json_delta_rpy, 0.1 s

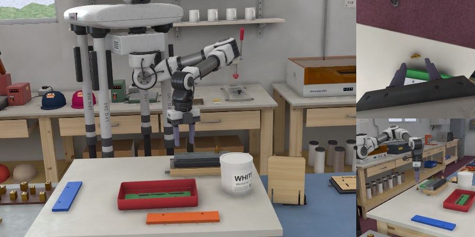R 621 -25 916, -1 0 -100, 5 100 0, 47. Camera 1985 -743 1422, -86 44 -26, 46 89 -4

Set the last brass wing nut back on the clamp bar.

{"arm": {"position": {"x": 0.3, "y": 0.0, "z": -0.7}}}
